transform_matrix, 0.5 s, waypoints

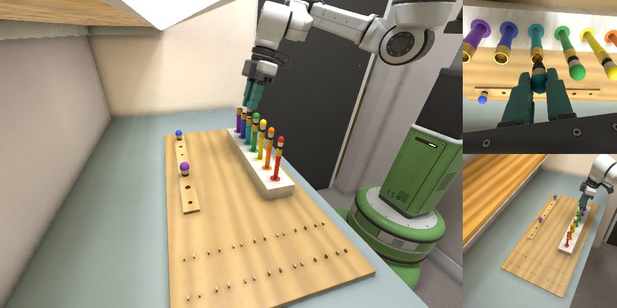R 801 -49 1104, 25 7 -97, -26 97 0, 20. Camera 1030 531 1293, -24 -83 -51, -96 28 1
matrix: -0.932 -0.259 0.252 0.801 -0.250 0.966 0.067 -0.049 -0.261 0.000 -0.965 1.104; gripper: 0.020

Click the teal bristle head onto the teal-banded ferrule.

matrix: -0.935 -0.258 0.242 0.799 -0.249 0.966 0.068 -0.050 -0.251 0.003 -0.968 1.102; gripper: 0.000
